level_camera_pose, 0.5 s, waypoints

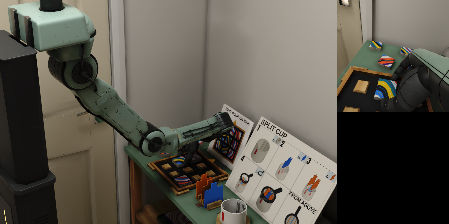R 68 1129 1858, -39 91 -13, -30 0 95, 34, tips 19 19 149, 19 90 150, 8 54 76, -13 51 68. Camera 1962, 0 44 90, 100 -1 0
R517782714461591487470500595034t500500500i500500500m500500500r500500500

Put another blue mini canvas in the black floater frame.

R517778718461591488470500595040t500497500i500507500m500499513r500497511
